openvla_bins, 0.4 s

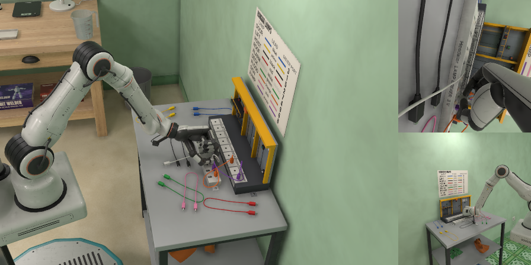R 58 117 1689, 58 80 -17, 73 -42 53, 0, tips 25 51 154, 26 79 157, 9 64 89, -15 61 79, -32 60 72. Base. Camera 2033, 4 -76 -65

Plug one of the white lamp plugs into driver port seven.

128 132 130 135 133 122 0 128 128 128 128 128 128 128 128 128 128 128 128 128 128 128 128 128 128
